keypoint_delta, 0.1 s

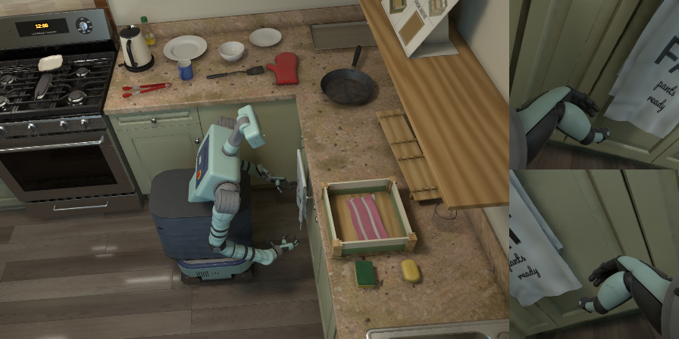R 63 2028 1253, 24 27 93, 97 0 -25, 31, tips 13 17 104, 18 61 105, 3 61 105. L 47 2027 1571, 33 27 -90, -94 0 -35, 31, tips 13 -17 104, 18 -61 105, 4 -61 105. Base. Camera 2421, -5 76 65, 100 7 0

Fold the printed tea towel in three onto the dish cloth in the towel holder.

R502501501505499499496500501t500500500i500500500m500500500 L502501500496500499505500502t500500500i500500500m500500500
